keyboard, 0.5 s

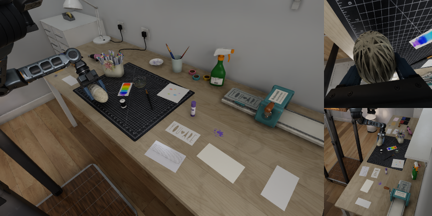R -379 560 752, 42 83 -38, 67 0 75, 73. Camera 624, -4 67 74, 100 6 0

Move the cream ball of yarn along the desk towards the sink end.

> d17 r37 s8 x6
